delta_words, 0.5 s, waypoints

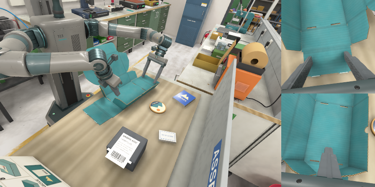R -64 519 604, 28 90 32, 77 -1 -64, 0. L 126 554 833, -28 90 -34, -77 0 64, 90. Base. Camera 584, 8 64 76, 99 -12 0

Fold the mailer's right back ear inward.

R right 24 down 38 away 7 tipnear 4 tipleft 3 open 75 L left 1 down 19 near 1 tipright 1 B500500500
